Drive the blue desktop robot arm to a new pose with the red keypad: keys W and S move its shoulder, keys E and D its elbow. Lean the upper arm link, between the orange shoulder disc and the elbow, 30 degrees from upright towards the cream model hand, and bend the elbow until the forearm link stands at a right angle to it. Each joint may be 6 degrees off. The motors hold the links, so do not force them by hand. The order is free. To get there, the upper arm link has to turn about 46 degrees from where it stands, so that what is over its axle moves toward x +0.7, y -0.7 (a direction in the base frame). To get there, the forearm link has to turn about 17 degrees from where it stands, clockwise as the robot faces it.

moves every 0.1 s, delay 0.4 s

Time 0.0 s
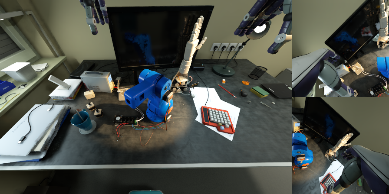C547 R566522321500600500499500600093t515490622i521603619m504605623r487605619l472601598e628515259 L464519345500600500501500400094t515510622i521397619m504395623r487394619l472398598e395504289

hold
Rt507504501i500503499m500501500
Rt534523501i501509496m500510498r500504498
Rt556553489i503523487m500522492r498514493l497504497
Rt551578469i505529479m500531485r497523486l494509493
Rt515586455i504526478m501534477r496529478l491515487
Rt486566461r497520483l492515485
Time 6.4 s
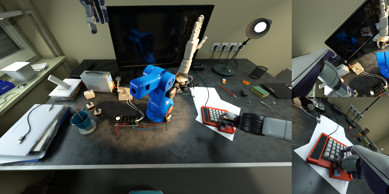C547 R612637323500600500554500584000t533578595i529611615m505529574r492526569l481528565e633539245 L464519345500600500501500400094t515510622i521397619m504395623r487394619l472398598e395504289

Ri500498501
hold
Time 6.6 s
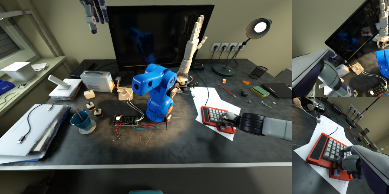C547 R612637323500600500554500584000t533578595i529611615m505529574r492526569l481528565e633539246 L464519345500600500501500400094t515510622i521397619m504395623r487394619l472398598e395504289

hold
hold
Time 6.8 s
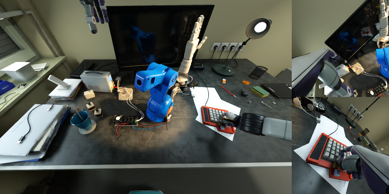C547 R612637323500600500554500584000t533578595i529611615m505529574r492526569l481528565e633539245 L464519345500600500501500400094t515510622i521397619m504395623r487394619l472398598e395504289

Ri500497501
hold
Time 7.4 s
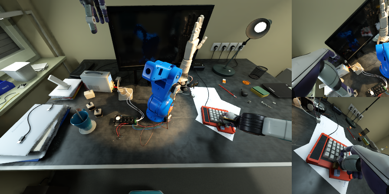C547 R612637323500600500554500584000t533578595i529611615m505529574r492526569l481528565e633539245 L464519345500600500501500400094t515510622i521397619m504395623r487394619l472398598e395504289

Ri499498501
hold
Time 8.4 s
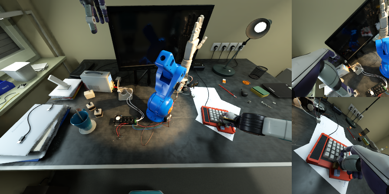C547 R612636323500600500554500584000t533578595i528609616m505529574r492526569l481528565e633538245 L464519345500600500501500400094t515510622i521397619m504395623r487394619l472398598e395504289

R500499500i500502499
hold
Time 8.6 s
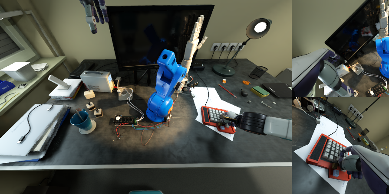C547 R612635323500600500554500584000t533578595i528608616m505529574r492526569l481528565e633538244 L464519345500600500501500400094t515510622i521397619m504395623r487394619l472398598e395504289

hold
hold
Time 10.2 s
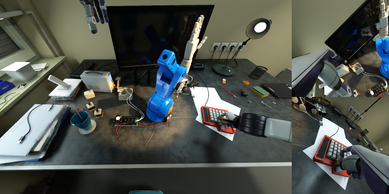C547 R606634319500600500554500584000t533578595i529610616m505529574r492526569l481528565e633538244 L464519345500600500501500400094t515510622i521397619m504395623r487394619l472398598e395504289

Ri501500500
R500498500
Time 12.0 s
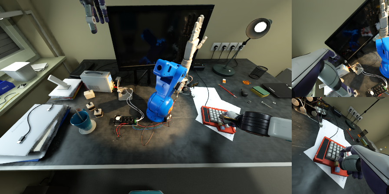C547 R606626319500600500554500584000t533578595i529610616m505529574r492526569l481528565e634534238 L464519345500600500501500400094t515510622i521397619m504395623r487394619l472398598e395504289

R497483495
R498492497
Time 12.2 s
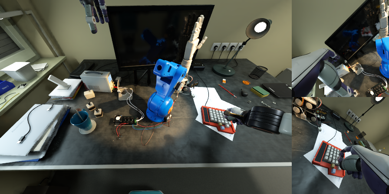C547 R605618318500600501554499584000t533578595i529610616m505529574r492526569l481528565e634533235 L464519345500600500501500400094t515510622i521397619m504395623r487394619l472398598e395504289

hold
hold
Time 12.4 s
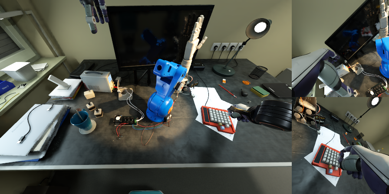C547 R604609316500600501554499584000t533578595i529610616m505529574r492526569l481528565e635530230 L464519345500600500501500400094t515510622i521397619m504395623r487394619l472398598e395504289

hold
hold
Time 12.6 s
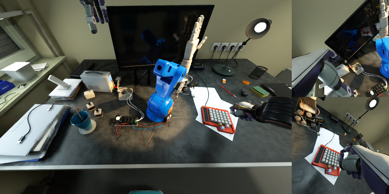C547 R604606315500600500554500584000t533578595i529610616m505529574r492526569l481528565e635529229 L464519345500600500501500400094t515510622i521397619m504395623r487394619l472398598e395504289

hold
hold
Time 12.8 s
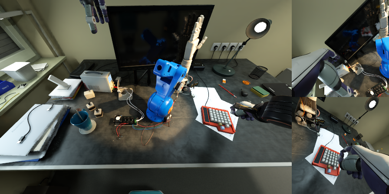C547 R604606315500600500554500584000t533578595i529610616m505529574r492526569l481528565e635529229 L464519345500600500501500400094t515510622i521397619m504395623r487394619l472398598e395504289

hold
hold
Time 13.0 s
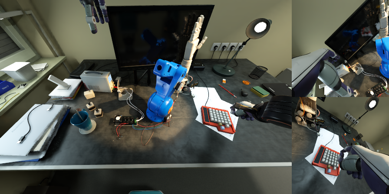C547 R604606315500600500554500584000t533578595i529610616m505529574r492526569l481528565e635529229 L464519345500600500501500400094t515510622i521397619m504395623r487394619l472398598e395504289

hold
hold
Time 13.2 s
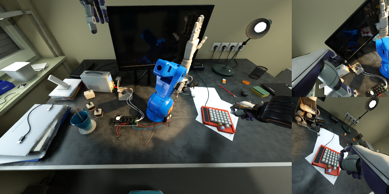C547 R604606315500600500554500584000t533578595i529610616m505529574r492526569l481528565e635529229 L464519345500600500501500400094t515510622i521397619m504395623r487394619l472398598e395504289

hold
hold
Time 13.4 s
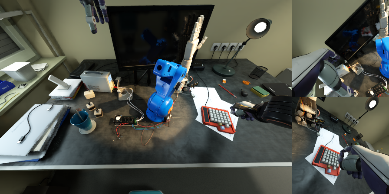C547 R604606315500600500554500584000t533578595i529610616m505529574r492526569l481528565e635529229 L464519345500600500501500400094t515510622i521397619m504395623r487394619l472398598e395504289

done
